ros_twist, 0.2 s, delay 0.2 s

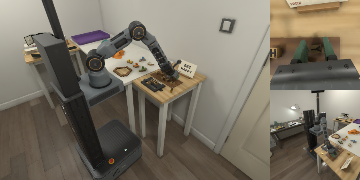R 598 -238 40, 67 2 -74, 4 -100 1, 40. Base. Camera -315 -840 702, 51 63 -59, 75 -66 -5

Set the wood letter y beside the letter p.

twist: {linear: {x: 0.000, y: 0.001, z: -0.003}, angular: {x: 0.00, y: 0.00, z: 0.00}}
gripper: {position: 0.000}
cmd_vel: {linear: {x: 0.000, y: 0.000}, angular: {z: 0.00}}
